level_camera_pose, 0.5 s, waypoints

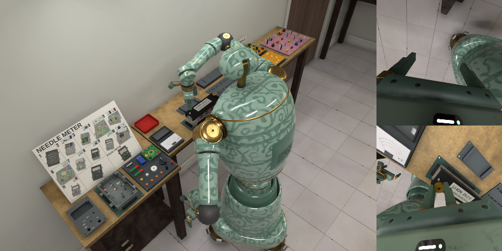R -66 1045 1165, 1 100 2, -9 -2 100, 22. L -51 1486 757, 0 100 0, 70 0 72, 110. Base. Camera 1983, -5 71 70, 100 7 0
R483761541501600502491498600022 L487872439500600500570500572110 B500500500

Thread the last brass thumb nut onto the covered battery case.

R483765541501600501491499600000
